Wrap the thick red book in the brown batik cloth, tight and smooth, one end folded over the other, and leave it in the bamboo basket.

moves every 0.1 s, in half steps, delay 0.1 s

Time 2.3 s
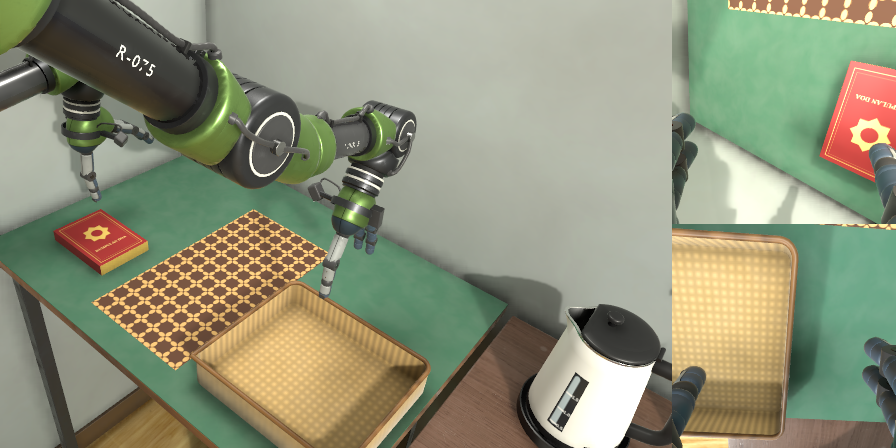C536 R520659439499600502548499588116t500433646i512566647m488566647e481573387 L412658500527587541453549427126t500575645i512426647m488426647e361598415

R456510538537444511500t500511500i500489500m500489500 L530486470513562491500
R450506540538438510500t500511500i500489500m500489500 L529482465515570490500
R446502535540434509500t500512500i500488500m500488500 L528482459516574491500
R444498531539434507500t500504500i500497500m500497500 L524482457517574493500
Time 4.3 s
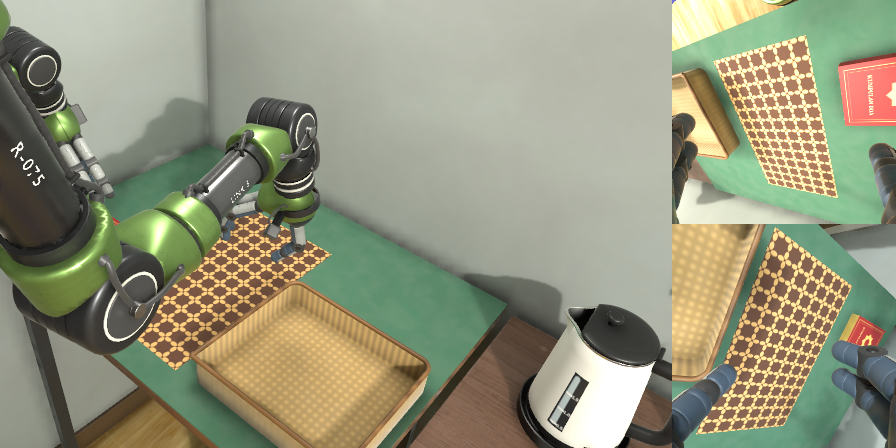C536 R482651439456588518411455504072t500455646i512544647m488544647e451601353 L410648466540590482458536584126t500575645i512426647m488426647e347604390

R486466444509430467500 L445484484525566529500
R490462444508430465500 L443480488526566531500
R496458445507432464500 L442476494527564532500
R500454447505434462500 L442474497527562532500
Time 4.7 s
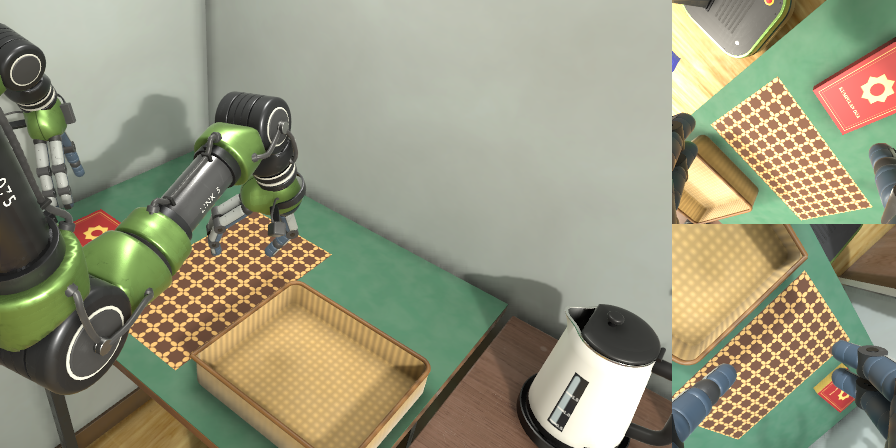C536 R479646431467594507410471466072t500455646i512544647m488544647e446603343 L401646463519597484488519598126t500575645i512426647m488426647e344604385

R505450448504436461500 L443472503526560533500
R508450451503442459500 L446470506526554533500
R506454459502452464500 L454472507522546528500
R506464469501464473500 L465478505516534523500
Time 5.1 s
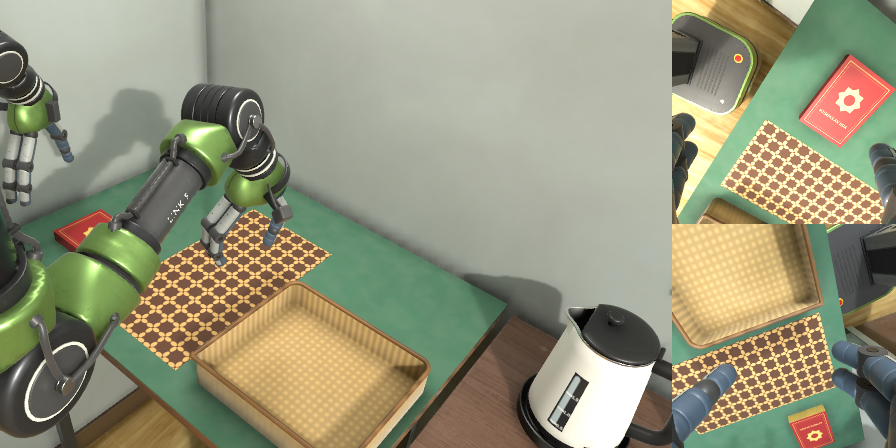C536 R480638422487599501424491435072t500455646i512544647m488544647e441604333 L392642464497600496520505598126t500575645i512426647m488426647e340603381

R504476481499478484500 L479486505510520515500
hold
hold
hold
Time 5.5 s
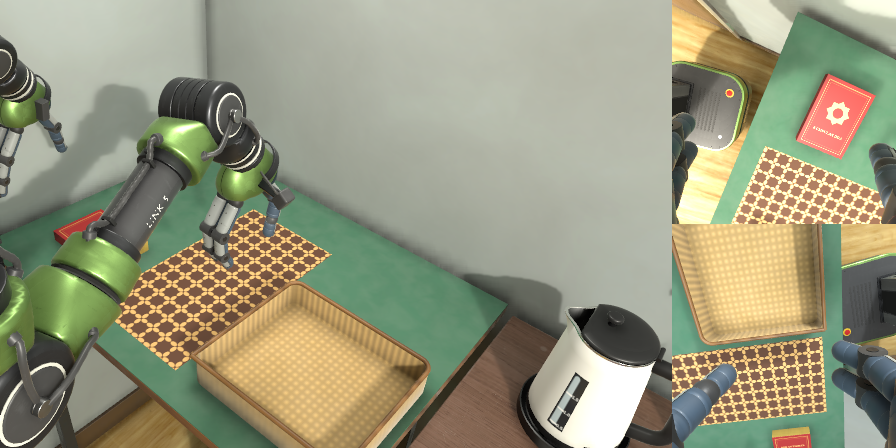C536 R481634418499600500435500424072t500455646i512544647m488544647e439604329 L387639465487599504534500594126t500575645i512426647m488426647e338603378

hold
hold
hold
L499498496
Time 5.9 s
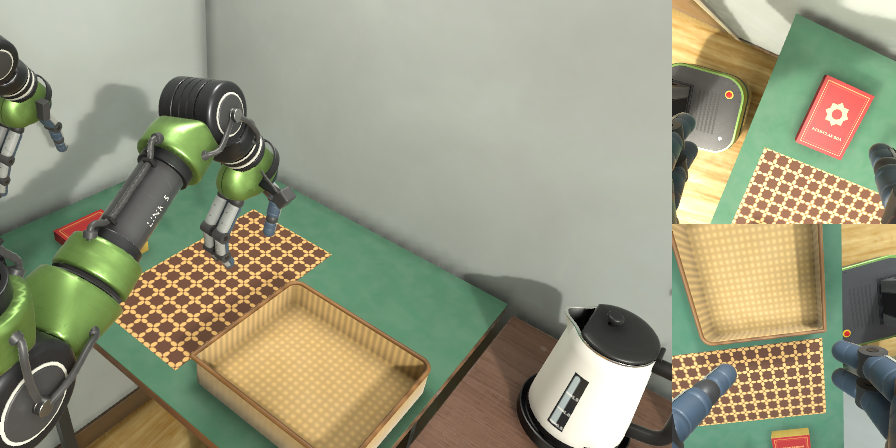C536 R481634418500600500436499424072t500455646i512544647m488544647e439604329 L387639465487599505534500594126t500575645i512426647m488426647e338603378

R498498497 L498498494
hold
R498498497
hold
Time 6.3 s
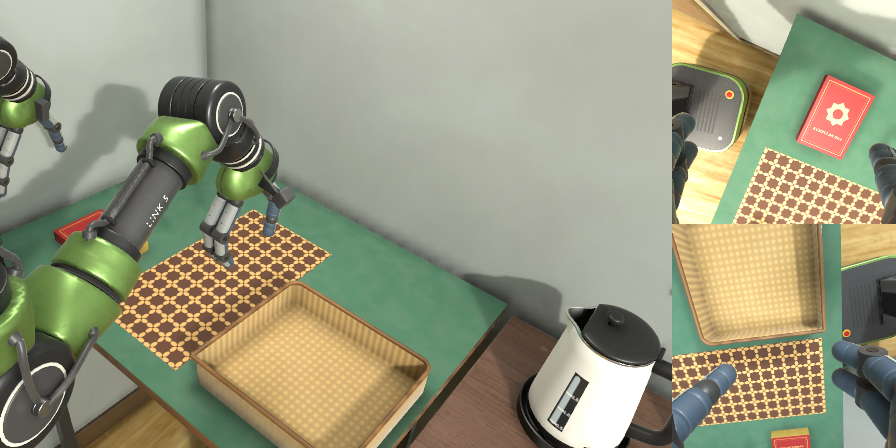C536 R481634418500600500435499424072t500455646i512544647m488544647e439604329 L387639465487599505534500594126t500575645i512426647m488426647e338603378

hold
B503503497
B513510487
B527519473
B538526463
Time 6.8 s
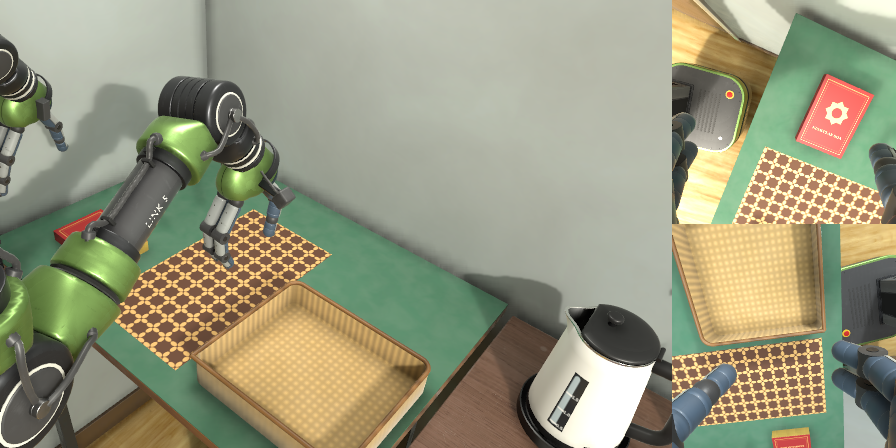C536 R482633418499600500434500424072t500455646i512544647m488544647e438604330 L388639466487599505536500593126t500575645i512426647m488426647e338603381

B542528459
R500504514 B538526463
B528520472
R501498487502500499500 B514510486
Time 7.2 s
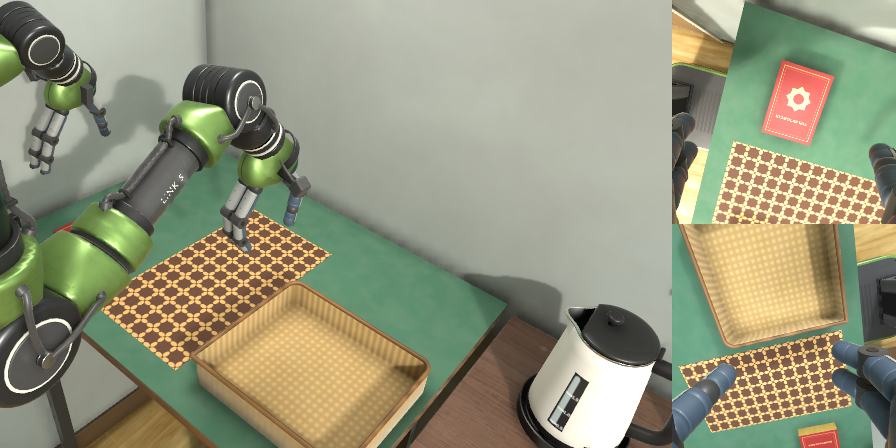C536 R488634428500600499427499432072t500455646i512544647m488544647e436604343 L400640486488599506545501589126t500575645i512426647m488426647e342603404

hold
hold
hold
hold
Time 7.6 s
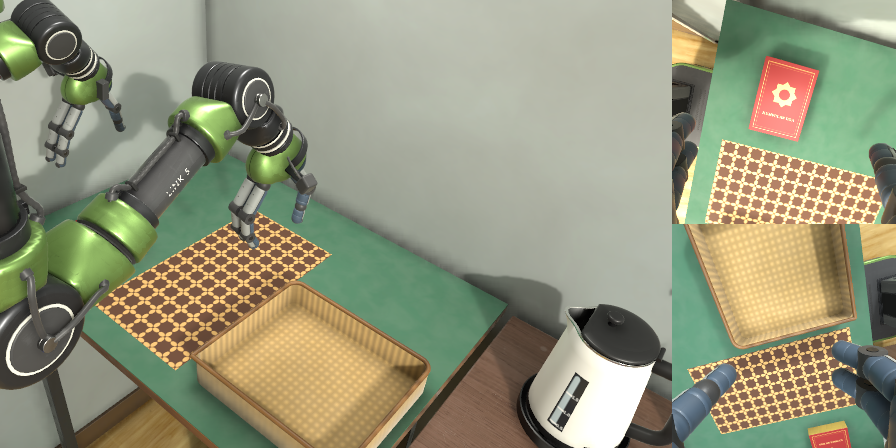C536 R490634428500600500425500434072t500455646i512544647m488544647e435604345 L403639488488599507548500588126t500575645i512426647m488426647e342603409

hold
hold
hold
hold
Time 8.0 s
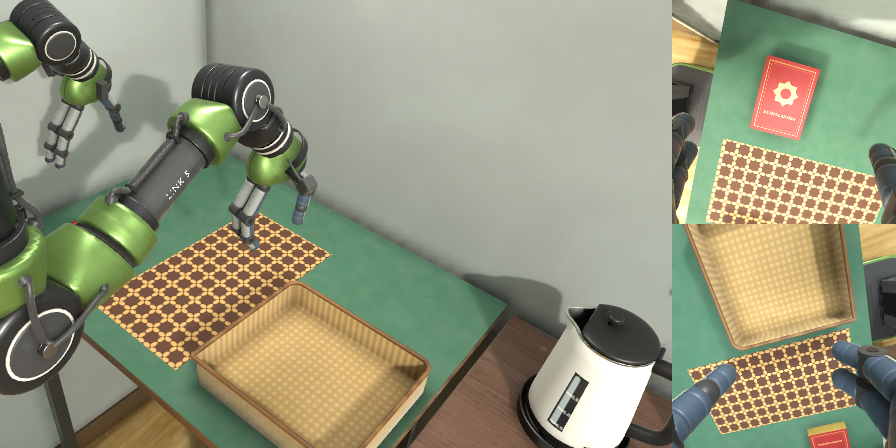C536 R491634429500600500425500434072t500455646i512544647m488544647e435604346 L404639488488599506547500588126t500575645i512426647m488426647e343603409

hold
hold
hold
hold
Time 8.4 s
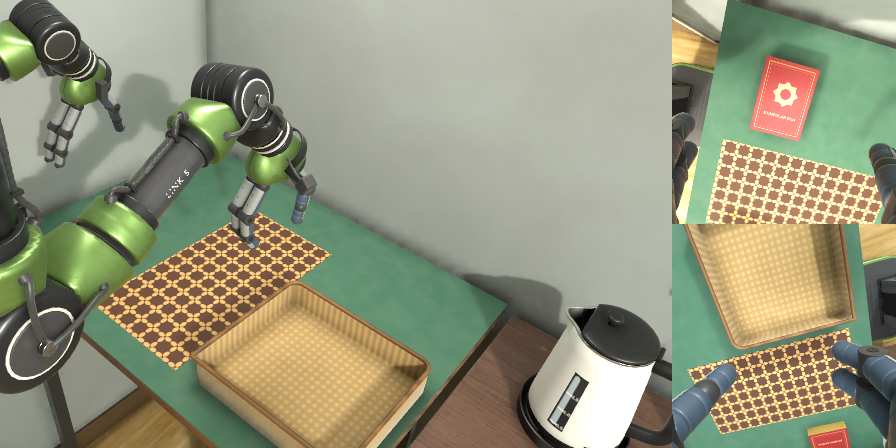C536 R490634428500600500425500434072t500455646i512544647m488544647e435604346 L403639488488599507547500588126t500575645i512426647m488426647e342603409

hold
R497506499 L497506499
R498516497e499518498 L498516497e499518498
R497532495e500534500 L497532495e500534500
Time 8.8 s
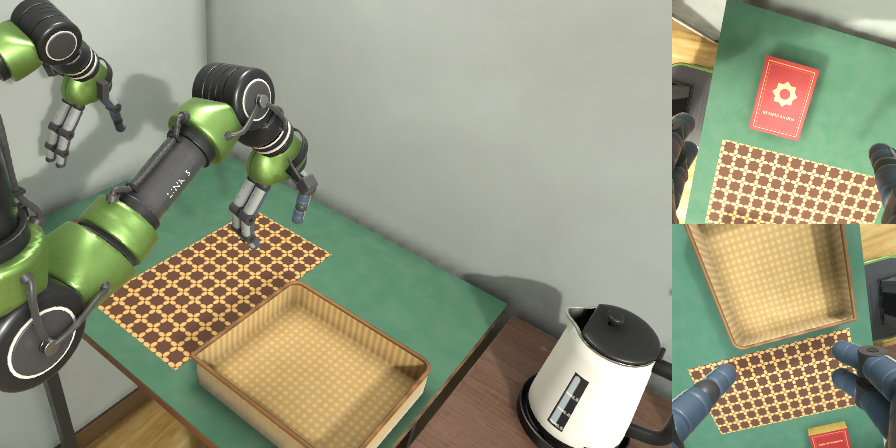C536 R491634429500600500425500434072t500455646i512544647m488544647e435604346 L404639488488599506548500588126t500575645i512426647m488426647e343603409

R498548497e500550500 L498548497e500550500
R499562498e500554500 L499562498e500554500
R500564500e499556498 L500564500e500556500
R500562500e499556498 L500562500e500556500
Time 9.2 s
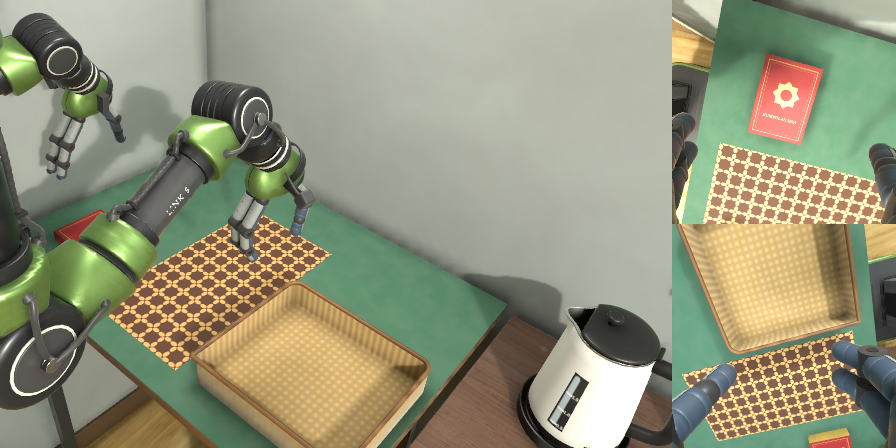C536 R490641428500600500425500434072t500455646i512544647m488544647e435610345 L403646488488599507548500588126t500575645i512426647m488426647e342609409

R499556498e499556498 L499556498e500556500
R498554497e500556500 L498554497e500556500
R498554497e500556500 L498554497e500556500
R499554498e500556500 L499554498e500556500
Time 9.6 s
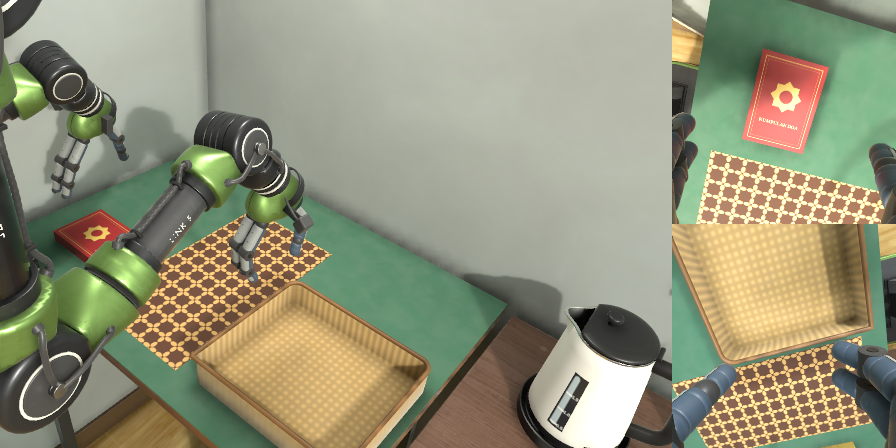C536 R490651429500600500425500434072t500455646i512544647m488544647e435619345 L404656488487599506548500588126t500575645i512426647m488426647e342618409

R499554498e501556502 L499554498e501556502
R500554500e501556502 L500556500e501556502
R499554498e500556500 L499554498e500556500
R499554498e500556500 L499554498e500556500
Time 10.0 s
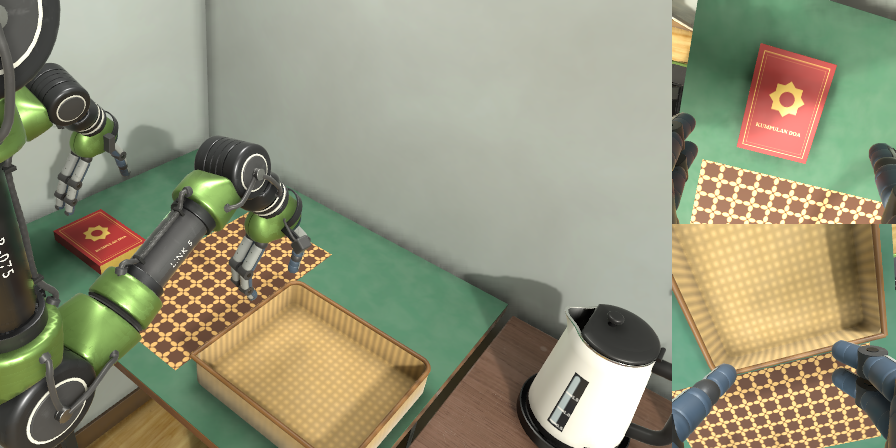C536 R490660428500600500425500434072t500455646i512544647m488544647e435628345 L404665488488599506548500588126t500575645i512426647m488426647e342627409

R499554498e500556500 L499554498e500556500
R499548498e501556502 L499548498e501556502
R499538498e503554505 L499538498e502554503
hold
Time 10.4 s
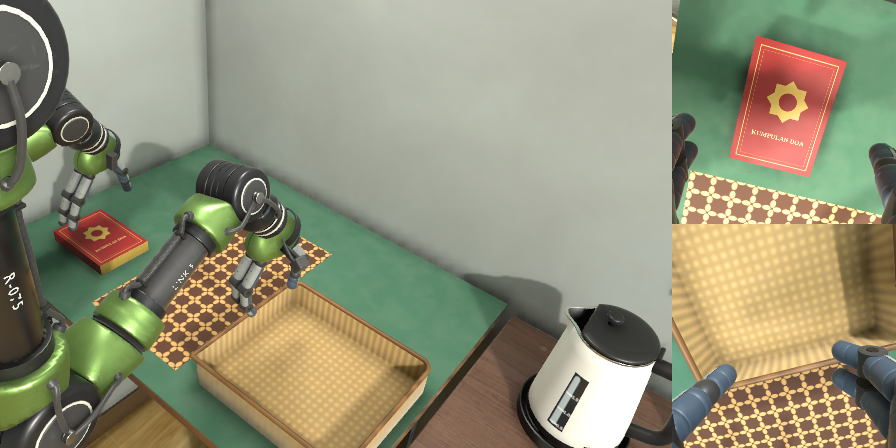C536 R490669428500600500425500434072t500455646i512544647m488544647e435637345 L404674488488599506548500588126t500575645i512426647m488426647e342636409

hold
R499502498 L499502498
hold
hold
L499514498502502503500
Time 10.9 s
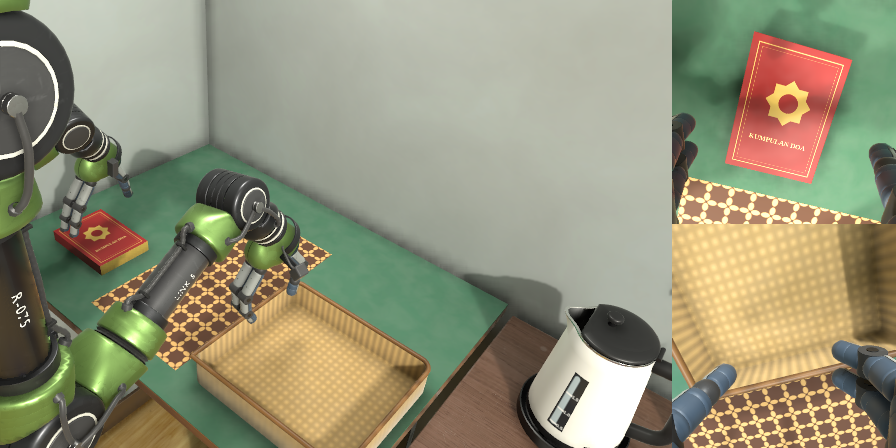C536 R490671428500600500425500434072t500455646i512544647m488544647e435641346 L404677488488599506548500588126t500575645i512426647m488426647e343641409

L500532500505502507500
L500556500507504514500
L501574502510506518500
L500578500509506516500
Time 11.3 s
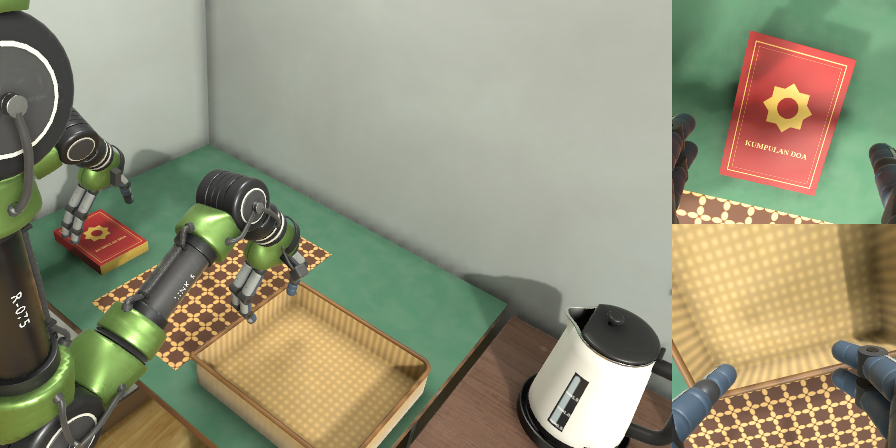C536 R490671428500600500425500434072t500455646i512544647m488544647e435641346 L404682488483598509549500587126t500575645i512426647m488426647e342641409

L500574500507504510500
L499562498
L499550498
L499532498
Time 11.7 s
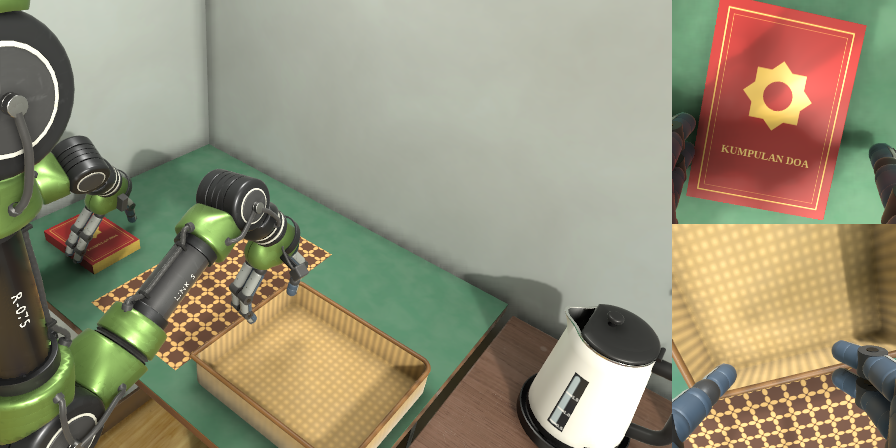C536 R490671428500600500425500434072t500455646i512544647m488544647e435641346 L403694489477597513550500586126t500575645i512426647m488424646e342641410

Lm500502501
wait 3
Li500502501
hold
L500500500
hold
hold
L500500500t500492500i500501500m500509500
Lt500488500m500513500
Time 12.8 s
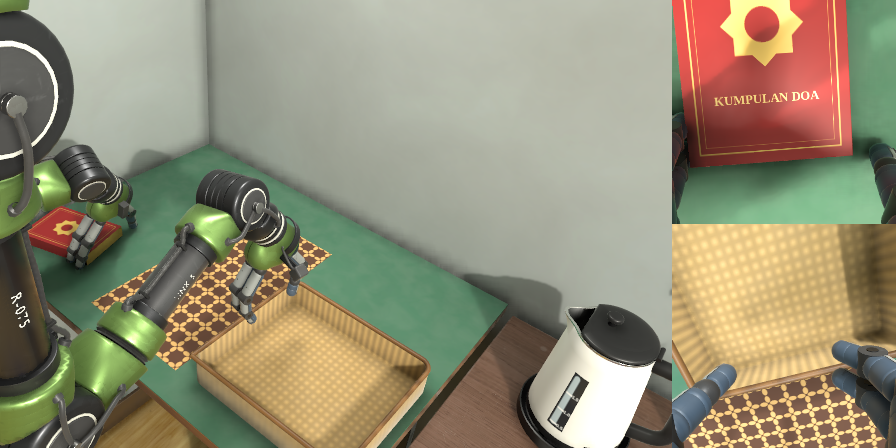C536 R490671428500600500425500434072t500455646i512544647m488544647e435641346 L404697489478597513550500586126t500575645i512425646m488425647e342641410

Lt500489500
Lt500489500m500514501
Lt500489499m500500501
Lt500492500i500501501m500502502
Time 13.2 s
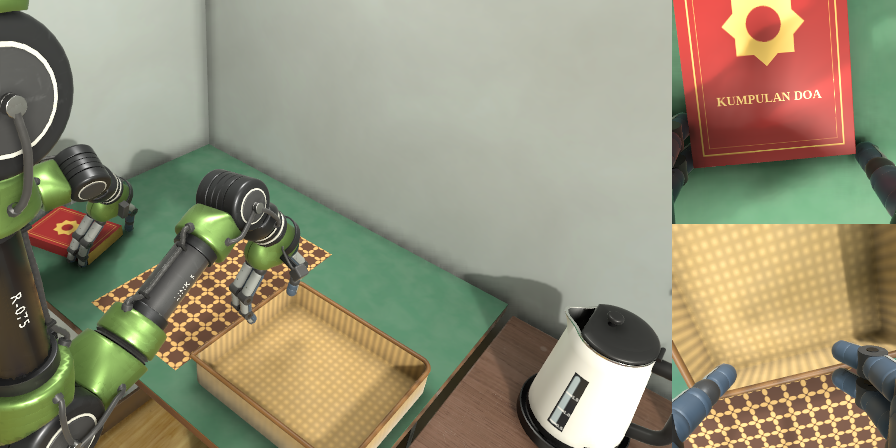C536 R490671428500600500425500434072t500455646i512544647m488544647e435641346 L404697489477597513551501586116t500562646i512426646m488433645e342641410

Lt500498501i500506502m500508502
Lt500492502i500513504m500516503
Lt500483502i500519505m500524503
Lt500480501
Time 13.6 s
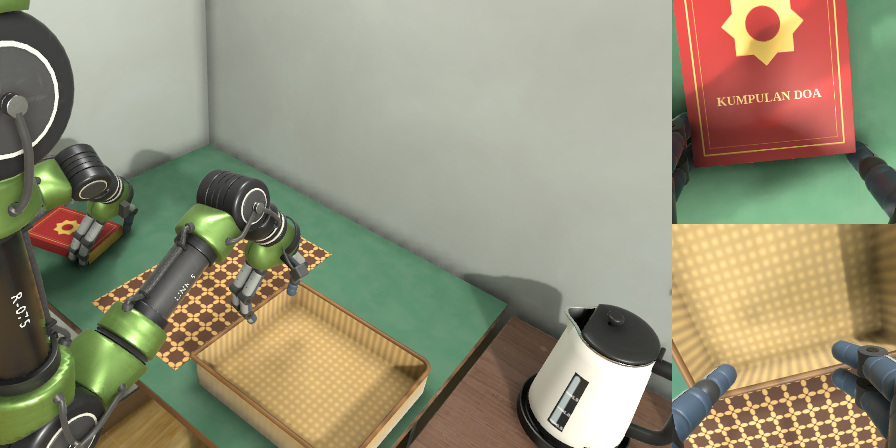C536 R490671428500600500425500434072t500455646i512544647m488544647e435641346 L404697489477597512551501586108t500556646i512429647m488433646e342641410

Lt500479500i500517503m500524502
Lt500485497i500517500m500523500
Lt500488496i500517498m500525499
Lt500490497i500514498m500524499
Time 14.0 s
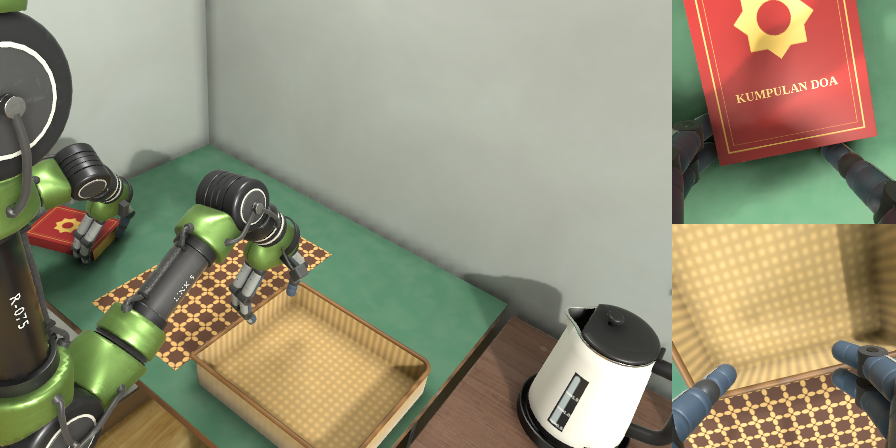C536 R490671428500600500425500434072t500455646i512544647m488544647e435641346 L404696488477597512551501586075t500536647i512445651m488444647e342641410

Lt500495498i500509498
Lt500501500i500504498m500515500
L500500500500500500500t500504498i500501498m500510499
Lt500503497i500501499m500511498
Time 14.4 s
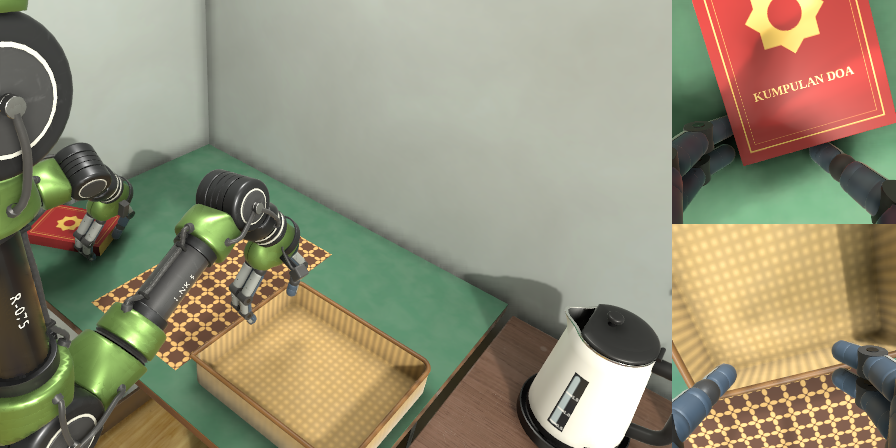C536 R490671428500600500425500434072t500455646i512544647m488544647e435641346 L404696488477597512551501586055t500528644i512456648m488455646e342641410

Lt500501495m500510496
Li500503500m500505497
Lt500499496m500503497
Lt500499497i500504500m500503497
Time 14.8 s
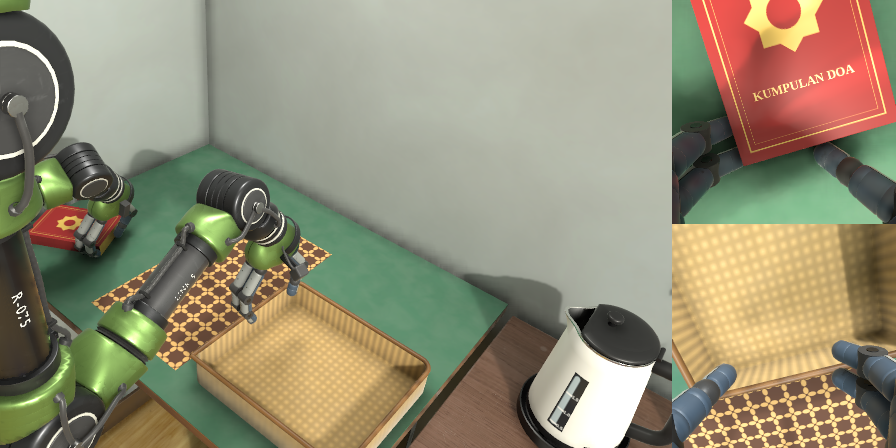C536 R490671429500600500425500434072t500455646i512544647m488544647e435641346 L404697489477597511551502586053t500531639i512456647m488466643e342641410

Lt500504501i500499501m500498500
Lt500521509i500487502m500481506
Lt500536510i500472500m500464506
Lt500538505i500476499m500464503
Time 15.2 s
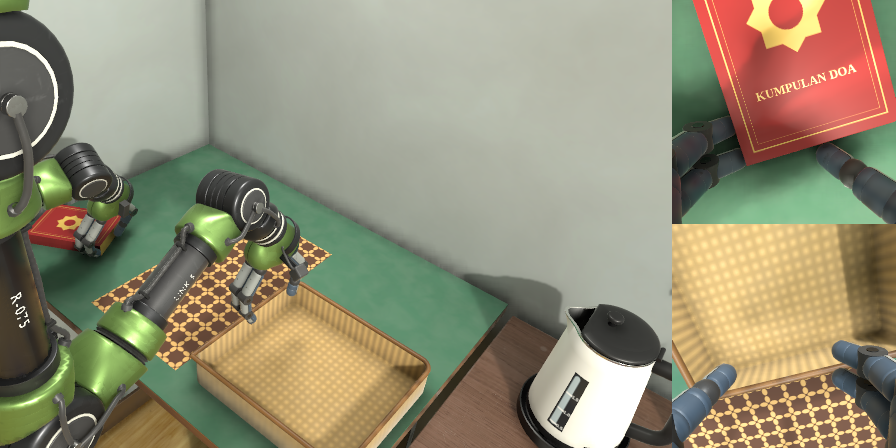C536 R490671428500600500425500434072t500455646i512544647m488544647e435641346 L404696488477597512551501586060t500536640i512454648m488463644e342641410

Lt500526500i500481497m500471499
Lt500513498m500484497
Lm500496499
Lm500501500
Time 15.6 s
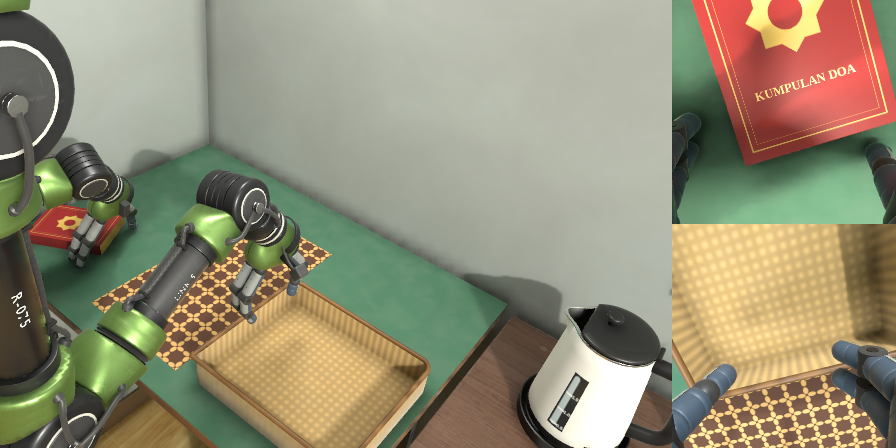C536 R490671428500600500425500434072t500455646i512544647m488544647e435641346 L404697488477597512551502586126t500574646i512428647m488425646e342641410

Li500499500
hold
L497490499502500499500
L497474499504500499500
L492452503503496498500
L486434507501492497500
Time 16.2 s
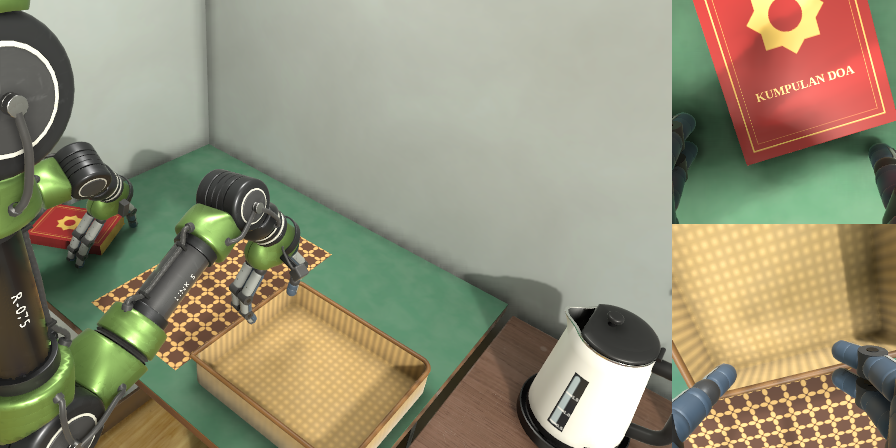C536 R490671428500600500425500434072t500455646i512544647m488544647e435641346 L404695489478597512551501586126t500575645i512426647m488426646e342641410

L468432517498482494500
L451446527496470491500
L433464534496462488500
L428478537495456486500
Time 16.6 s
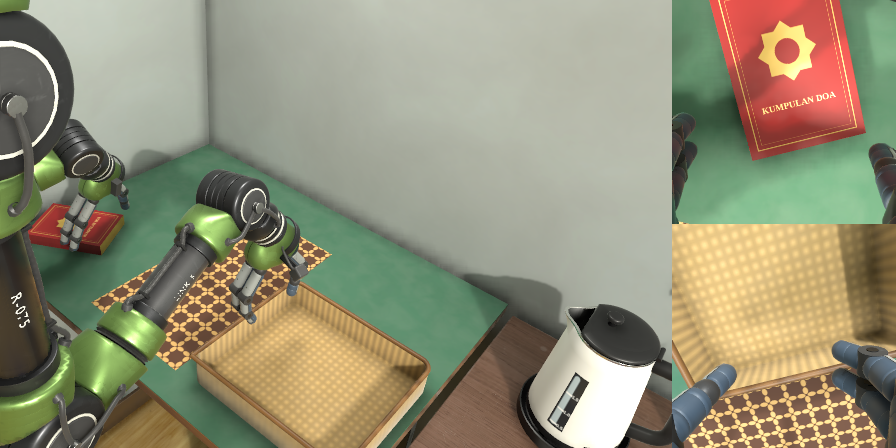C536 R490671428500600500425500434072t500455646i512544647m488544647e435641346 L400686491480597510544500590126t500575645i512426647m488426646e342641409

L432484535496460488500
L444488529496466491500
L462490519498478494500
hold
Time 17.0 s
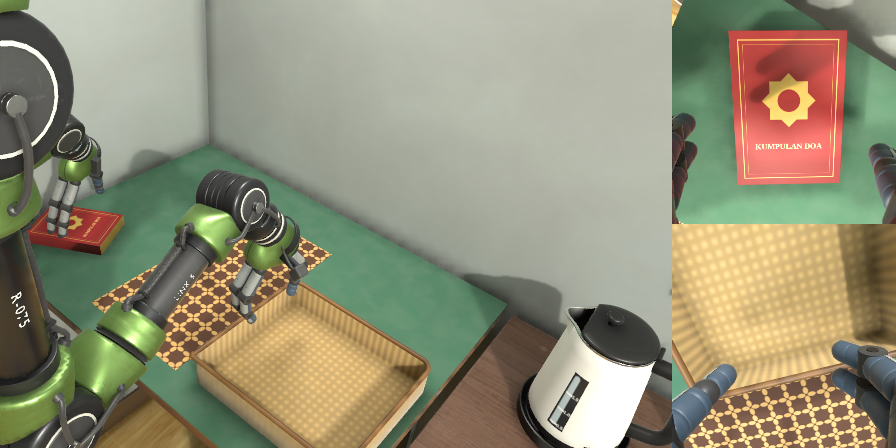C536 R490671428500600500425500434072t500455646i512544647m488544647e435641346 L389683496485599504522500597126t500575645i512426647m488426646e344641408

L489498502
L496498498500498500500
hold
hold
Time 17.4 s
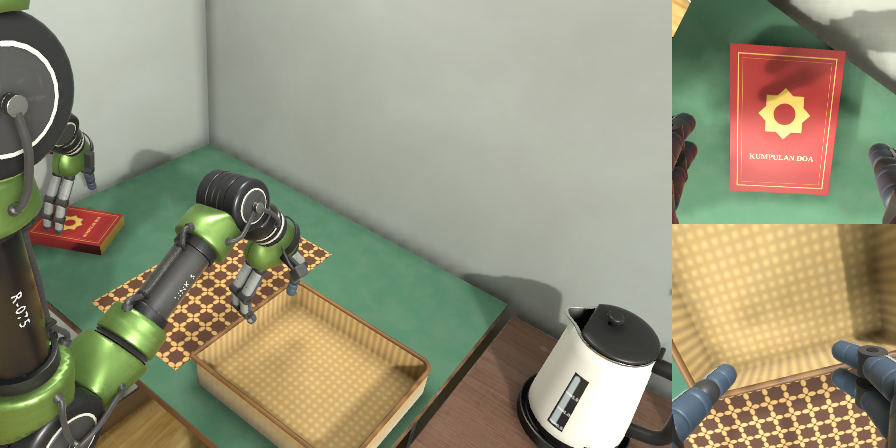C536 R490671428500600500425500434072t500455646i512544647m488544647e435641346 L387682498486599502517500598126t500575645i512426647m488426646e345641408

L498516501500498500500
L499536503500496500500
L498558504500494500500
L498568504
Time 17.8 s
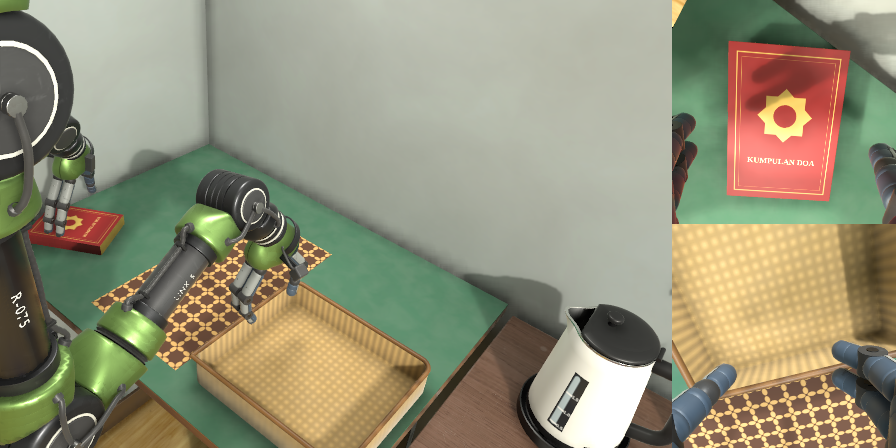C536 R490671428500600500425500434072t500455646i512544647m488544647e435641346 L387685498486599502516500599126t500575645i512426647m488426646e345641408

L498566501
L500558500
L499538498
hold
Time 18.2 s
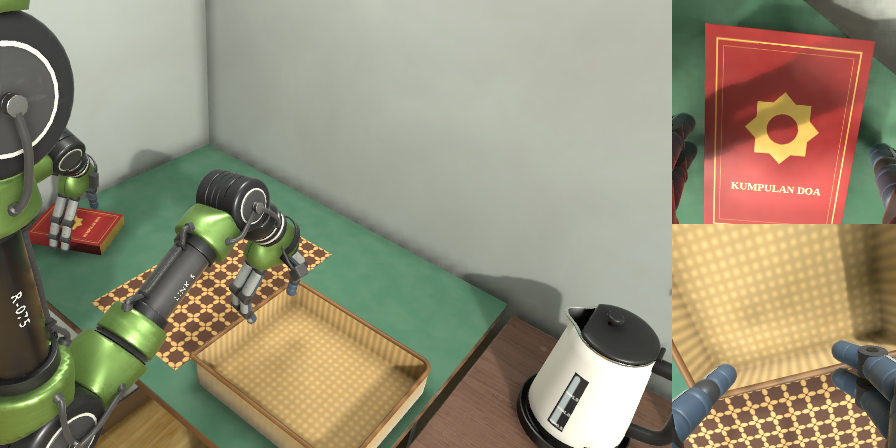C536 R490671428500600500425500434072t500455646i512544647m488544647e435641346 L387696499486599502514500599126t500575645i512426647m488426646e345641408

hold
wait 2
Lt500491500i500509500m500509500
Lt500488500i500512500m500513500
Lt500488500i500511500m500512500
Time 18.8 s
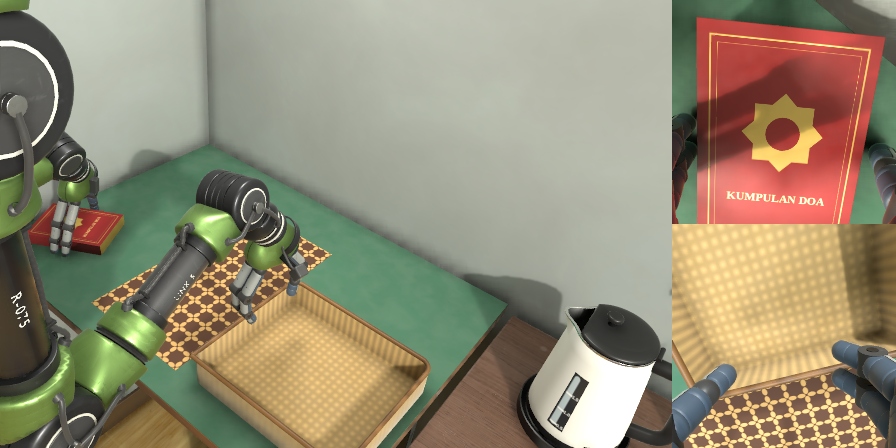C536 R490671428500600500425500434072t500455646i512544647m488544647e435641346 L387697499486599502514500599126t500573646i512428647m488427647e345641408

Lt500489499i500511499m500513500
Lt500489500i500498500m500514501
Lt500499500i500501500m500502501
Lt500492502i500509502m500508502
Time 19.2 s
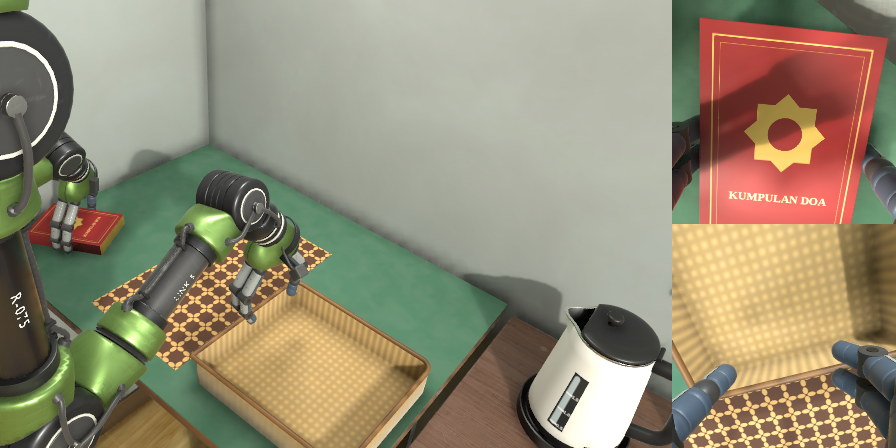C536 R490671428500600500425500434072t500455646i512544647m488544647e435641346 L387697498486599501514501599107t500561645i512437646m488437645e345641408

Lt500483502i500519502m500516503
Lt500476502i500522503m500522503
Li500521502
Lt500476501i500522502m500523502
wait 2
L502480499
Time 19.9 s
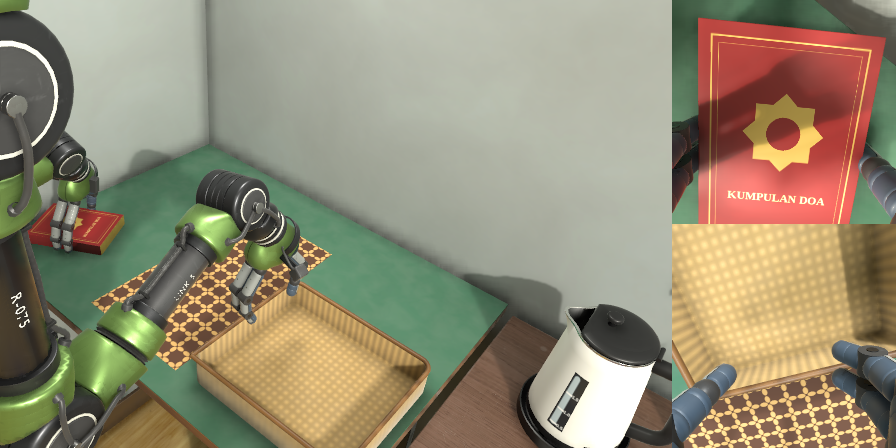C536 R490671428500600500425500434072t500455646i512544647m488544647e435641346 L387697498486599501514501599104t500559646i512438647m488437646e345641408

L506462498
L529438490503506501500
L557430480501510502500
L590442469500518500500
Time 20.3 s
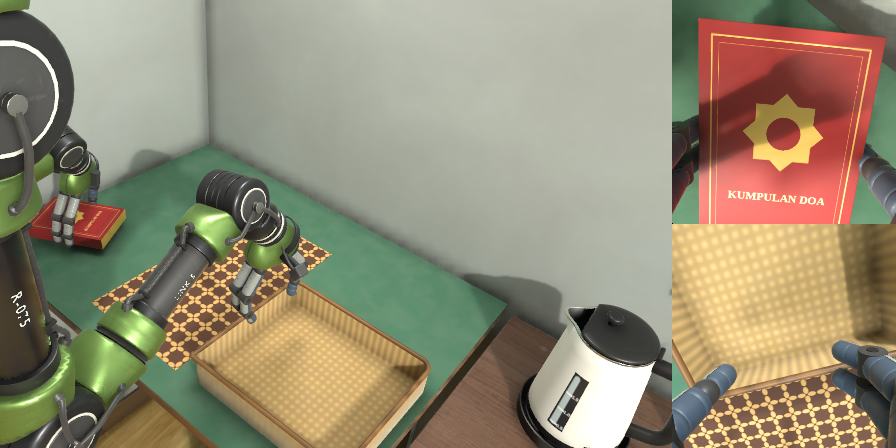C536 R490671429500600500425500434072t500455646i512544647m488544647e435641346 L389691498486599502516500599104t500559646i512438647m488438646e345641408

L616464461500522500500
L632484455499526498500
L638494453500526500500
L638496453499526498500
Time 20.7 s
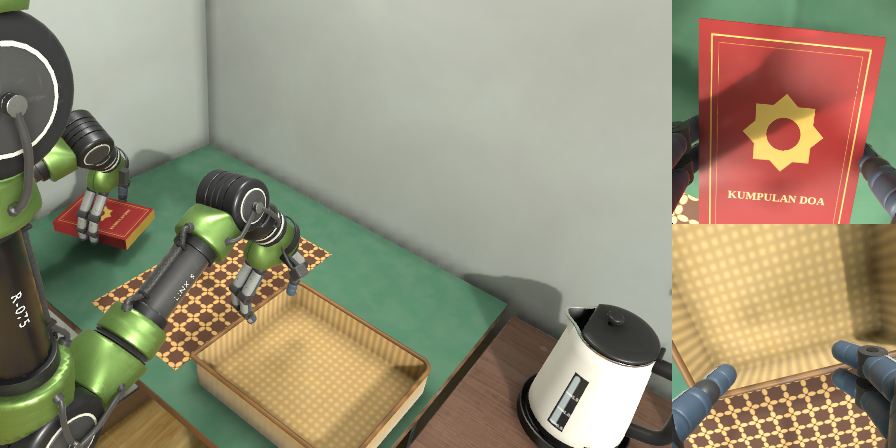C536 R490671428500600500425500434072t500455646i512544647m488544647e435641346 L407686492486599504527500596104t500559646i512438647m488438646e347641413

L638496453499526498500
L638496453499528498500
L640498452499528498500
L640498452499528498500
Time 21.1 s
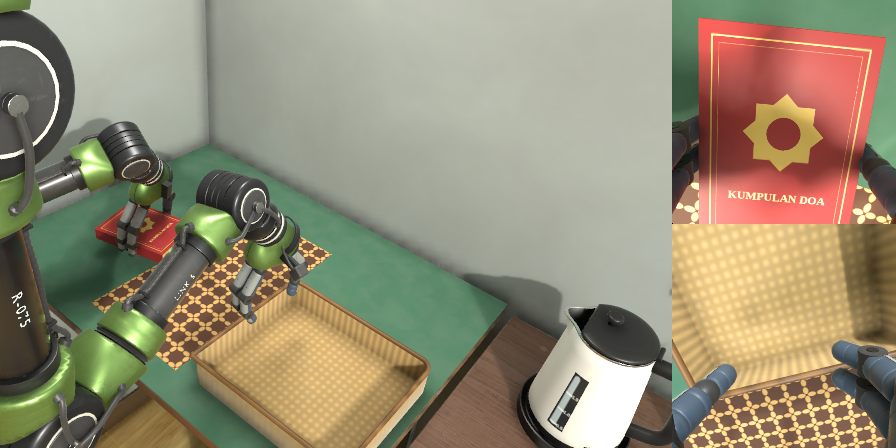C536 R490671428500600500425500434072t500455646i512544647m488544647e435641346 L429686485487599506541500591104t500559646i512438647m488438646e355641420

L638498453499526498500
L636500455499526498500
L630506456500526500500
L604526464500522500500
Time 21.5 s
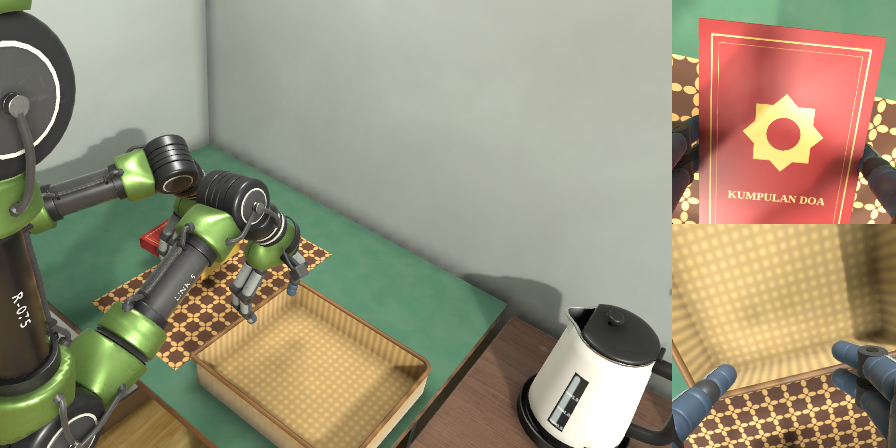C536 R490671428500600500425500434072t500455646i512544647m488544647e435641345 L452686478488599508554500584104t500559646i512438647m488438646e368640425

L574544473
L537556484499508498500
L516554491
L503536498
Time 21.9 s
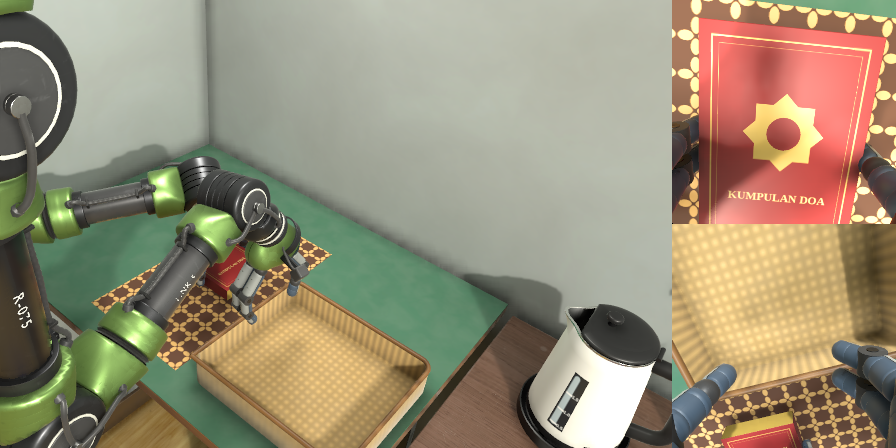C536 R491671428500600500425500434072t500455646i512544647m488544647e435641345 L464693474488599509561501579104t500559646i512438647m488438646e378637427

L500518500
hold
hold
L497498499
hold
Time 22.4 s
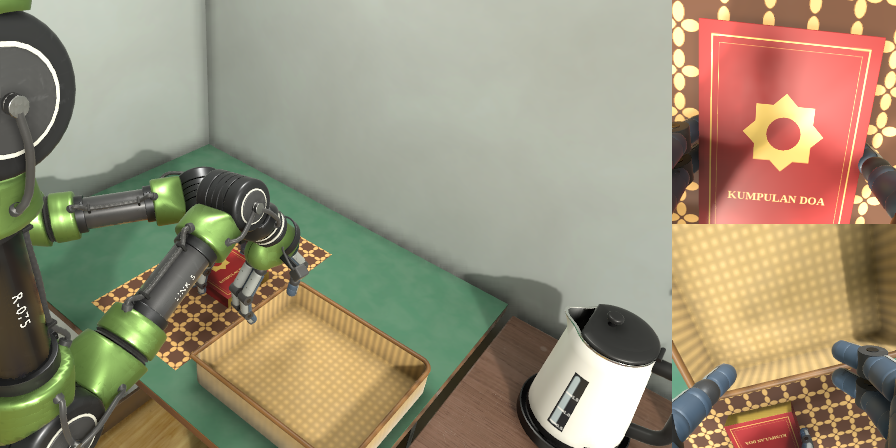C536 R490671428500600500425500434072t500455646i512544647m488544647e435641345 L464697474489599508561501579104t500559646i512438647m488438646e378637427

L497500499t500488501i500511502m500511502
Lt500499500i500500501m500500501
Lt500502500i500498500m500498500
Lt500503500i500498500m500498500
Lt500503500i500497500m500497500
Lt500509500i500493500m500493500
Lt500510500m500491500
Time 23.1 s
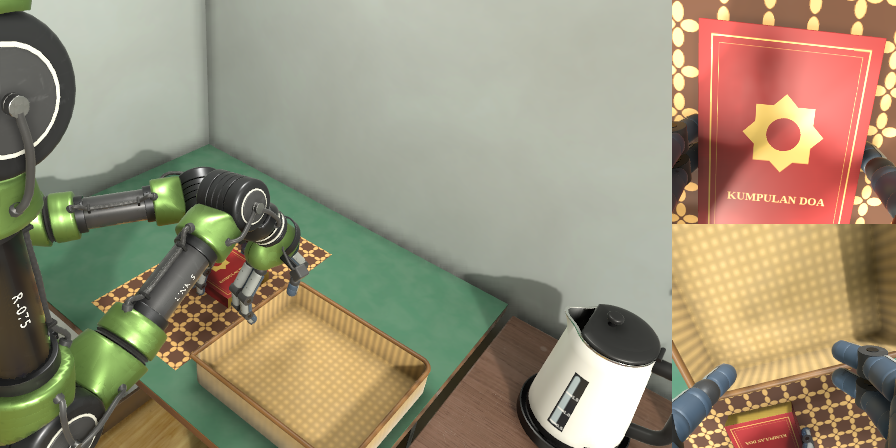C536 R490671428500600500425500434072t500455646i512544647m488544647e435641345 L464697474489599508561500579112t500563645i512434647m488434646e378637427

Li500497500m500494500
Lt500503500m500498500
Lm500502500
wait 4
L499492498
L499480498
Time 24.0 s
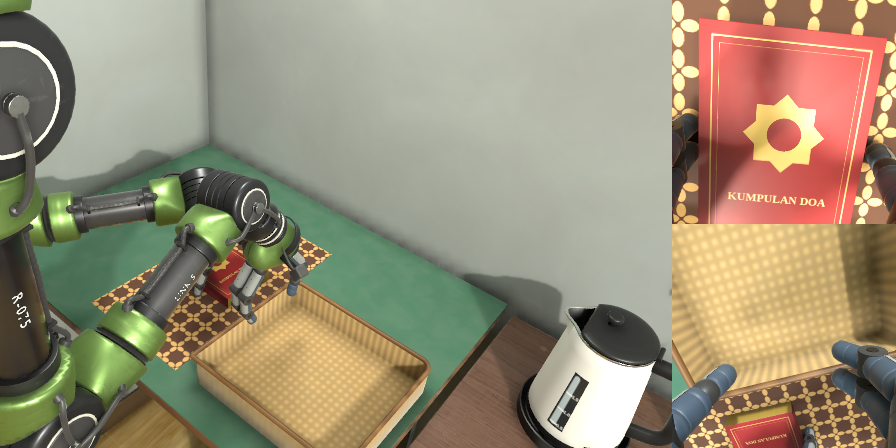C536 R490671428500600500425500434072t500455646i512544647m488544647e435641345 L464697474489599508561500579126t500572645i512429647m488428646e378637427

L499464498
L497446499499500498500
L497440499
L497444499499500498500
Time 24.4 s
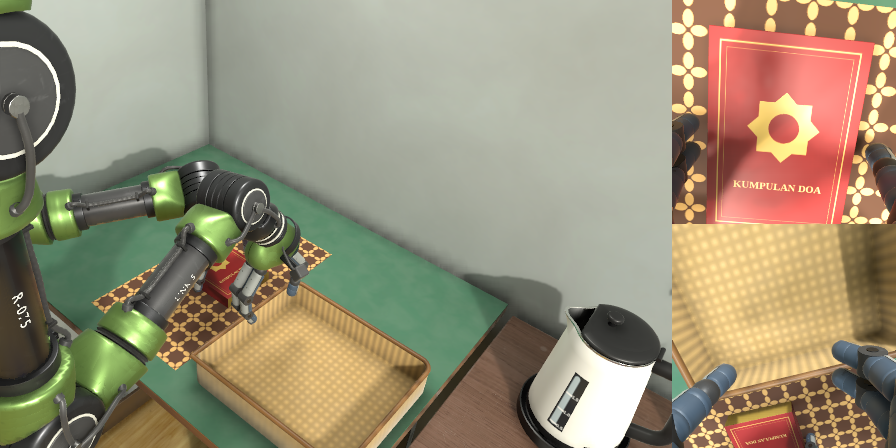C536 R490671428500600500425500434072t500455646i512544647m488544647e435641345 L464693473489599508561500579126t500572645i512429647m488429646e378637427

L497460499499500498500
L497476499
hold
hold
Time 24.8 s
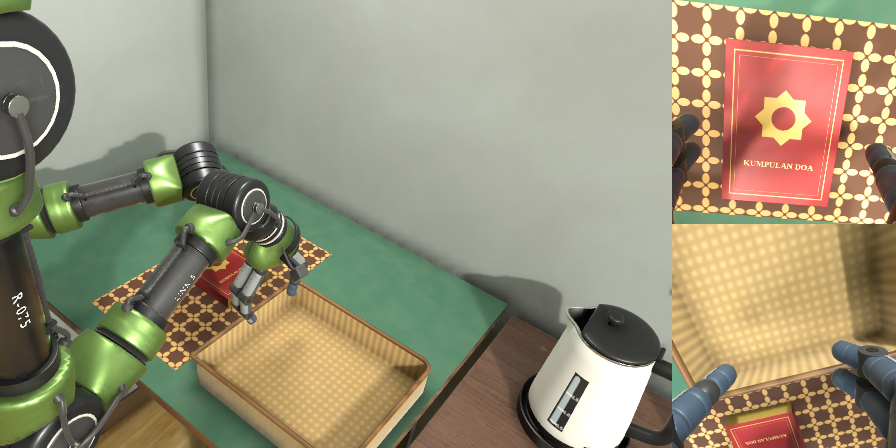C536 R490671428500600500425500434072t500455646i512544647m488544647e435641345 L464685474490599508561500579126t500572645i512429647m488429646e377637427

hold
R483500500502498499500 L487500492501500497500t500496500i500504500m500505500
R464500501502496499500 L470500484t500488500i500512500m500513500
R433504502503492498500 L445502470501500494500t500488500i500512500m500513500
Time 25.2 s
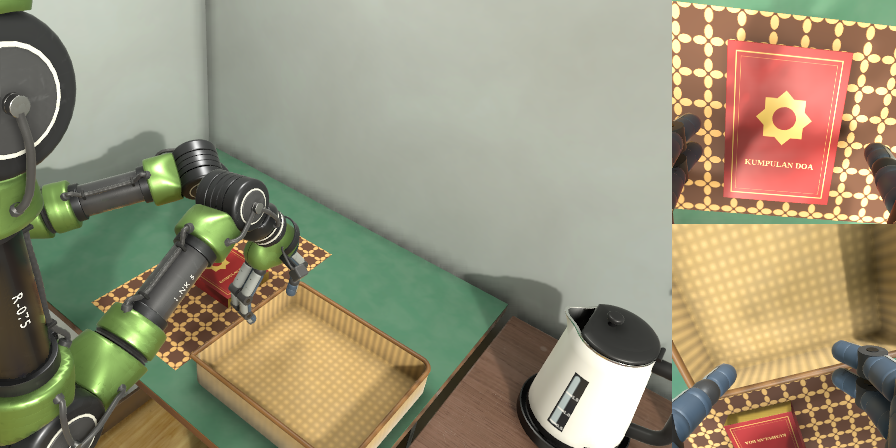C536 R490672428500600500425500433072t500455646i512544647m488544647e435641345 L463685473491599508561500579121t500570646i512432647m488432646e377637427

R409504505504488495500 L423504459502500492500t500489500i500511500m500512500
R387508505507484493500 L407504450499500488500t500489500i500511500m500512500
R376508508507482493500 L399506446499502488500t500488500i500511500m500513500
R372514508508482494500 L396506445499502488500t500489500i500511500m500505500
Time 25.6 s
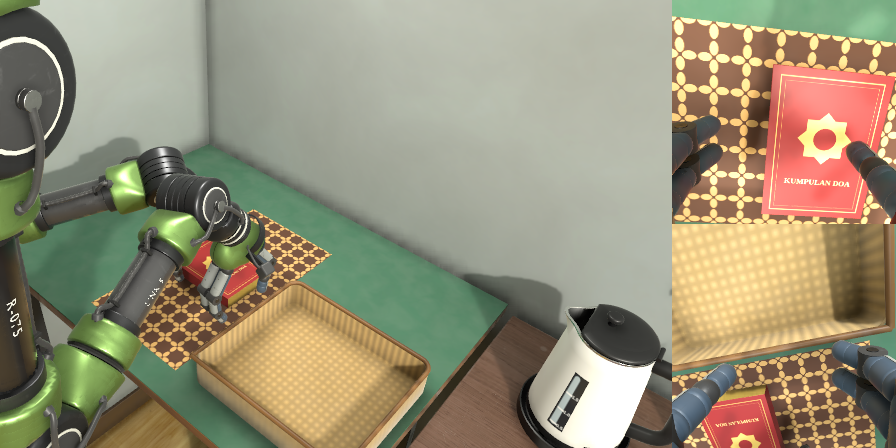C536 R476672430503600503430504429072t500455646i512544647m488544647e433641338 L452686467495600508561497579091t500555646i512446647m488448646e364640422

R376524508507482495500 L395506443499502488500t500496500i500504500m500505500
R400546506507486495500 L399506446499500488500i500499500m500501500
R425568503505490497500 L404504449499500488500t500495500i500503500m500506500
R457572501 L420504458500500490500t500497500i500503500m500502500
